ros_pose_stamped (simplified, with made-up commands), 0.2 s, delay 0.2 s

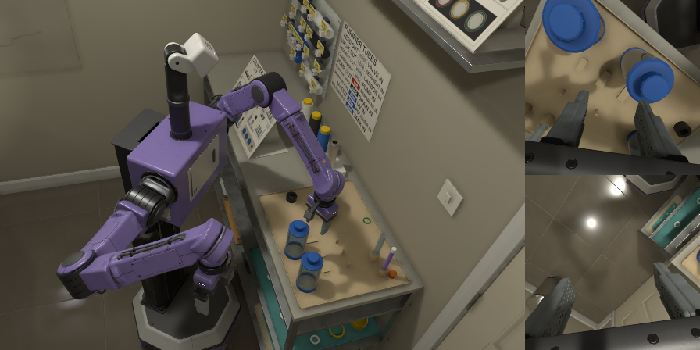R 380 -409 400, 0 0 -100, 0 100 0, 94. L 523 53 213, -1 1 -100, -91 42 1, 56. Base. Camera 644 -883 1366, -23 66 -72, 91 40 7
right_pose: {position: {x: 0.3801, y: -0.4093, z: 0.4000}, orientation: {x: 0.000, y: 1.000, z: 0.000, w: 0.000}}
right_gripper: {position: 0.0940}
left_pose: {position: {x: 0.5233, y: 0.0531, z: 0.2128}, orientation: {x: -0.537, y: 0.843, z: 0.007, w: 0.000}}
left_gripper: {position: 0.0557}
base: {forward: 0.0000, left: 0.0000, turn_left: 0.000}

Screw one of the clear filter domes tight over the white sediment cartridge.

right_pose: {position: {x: 0.3801, y: -0.4089, z: 0.3999}, orientation: {x: 0.000, y: 1.000, z: 0.000, w: 0.000}}
left_pose: {position: {x: 0.5491, y: -0.0409, z: 0.2008}, orientation: {x: -0.570, y: 0.822, z: -0.001, w: 0.001}}
